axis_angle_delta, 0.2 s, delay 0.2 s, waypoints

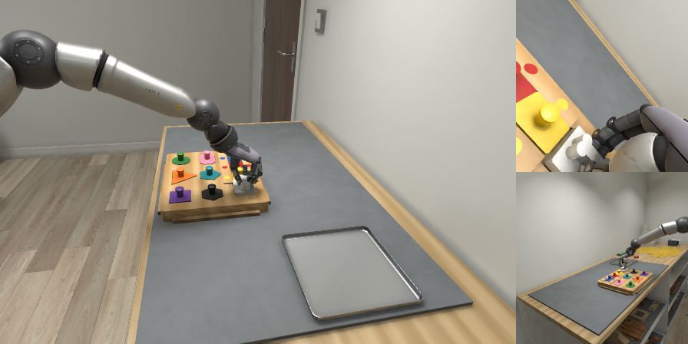R 273 -717 866, 3 2 -100, 2 -100 -2, 9, tips 13 27 104, 20 48 105, 5 49 105, -9 35 50. Base. Camera -371 -615 1250, 86 -18 -48, -19 -98 3

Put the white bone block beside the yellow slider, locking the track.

position: 0.3 0.2 -0.9; rotation: -0.64 0.77 0.00 3.6; gripper: 0.0; thumb: 0.1 0.5 -0.1; index: -0.1 -0.2 0.0; middle: 0.0 -0.2 0.0; ring: 0.0 0.0 0.1
base: -0.1 0.0 0.0
